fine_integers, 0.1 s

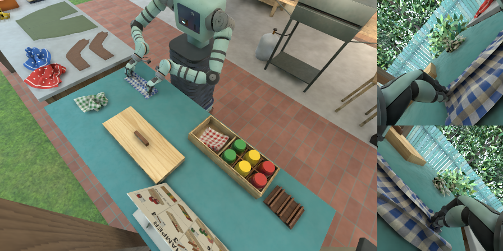R 540 -126 800, 30 0 -95, 95 0 30, 0, tips 11 36 105, 21 40 105, 2 43 107. L 545 86 800, 30 0 -95, -95 0 -30, 0, tips 14 -34 106, 22 -41 105, 4 -39 105. Base. Camera 1006 773 1646, -45 -33 -83, -68 73 7
54037,-12594,80015,20618,20561,3169,0,1139,3589,10548,2132,3958,10474,229,4267,10674,54471,8611,80022,-20559,20553,-3174,0,1387,-3377,10606,2162,-4126,10532,432,-3948,10538,0,0,0

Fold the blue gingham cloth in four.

53973,-12577,80248,20707,20642,3066,0,1381,5365,9926,1690,3131,10065,345,3602,10266,54408,8628,80257,-20621,20623,-3022,0,1381,-5331,9908,1656,-3019,10086,427,-3453,10267,-1,0,0
